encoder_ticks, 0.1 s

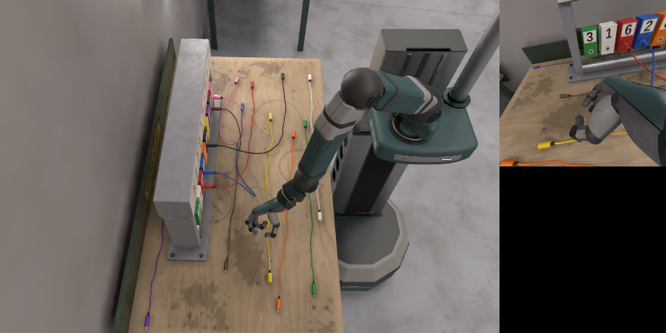R joints 62 47 121 -33 72, 352 -472 90, 71 -12 -69, -39 -89 -25, 13, tips 17 27 107, 17 67 108, 6 44 74. Torso joints 703. Base. Camera 892 -505 1340, -54 0 -84, 0 100 0
2754,2581,3425,1667,2868,13,17,27,107,17,67,108,6,44,74,703,0,0,2048

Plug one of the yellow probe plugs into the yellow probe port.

2717,2610,3416,1630,2791,14,17,26,106,17,67,108,6,44,74,703,0,0,2048
